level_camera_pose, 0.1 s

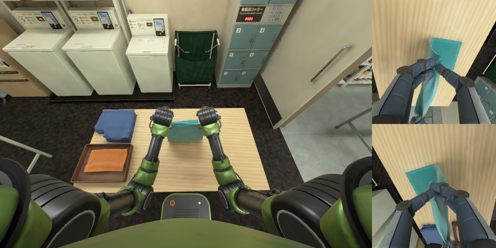R 102 693 431, 0 99 11, -13 11 -99, 0, tips 0 -3 144, 12 1 145, -12 9 146. L -108 692 427, 1 99 11, -14 -10 99, 0, tips 0 10 146, 12 -5 146, -12 -6 146. Base. Head 0 57. Camera 1781, 0 85 53, 100 0 0
R526673358500599511487511401000t500500500i500500500m500500500 L473673357501599511486490599000t500500500i500500500m500500500 B500500500 E500500

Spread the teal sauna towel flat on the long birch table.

R526679352500600508487508401000t500519489i500488493m500484493 L473679351501600509486491599000t500476487i500517492m500517492
